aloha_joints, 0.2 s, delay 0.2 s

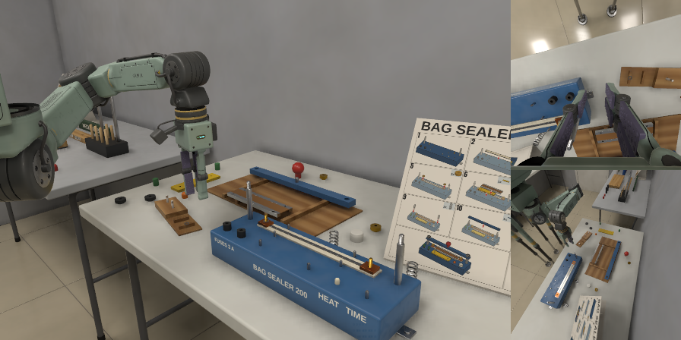R joints -50 103 70 131 -113 -95 -71, 539 -107 141, 0 -1 -100, 23 97 -1, 31. Torso joints 604. Base. Camera 83 -788 462, 64 70 -33, 73 -68 -4
[-0.880, 1.803, 1.218, 2.295, -1.977, -1.664, -1.241, 0.26, 0.604, 0.000, 0.000, 0.000]

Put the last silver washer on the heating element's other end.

[-1.107, 1.700, 1.231, 2.308, -1.902, -1.729, -1.006, 0.26, 0.604, 0.000, 0.000, 0.000]
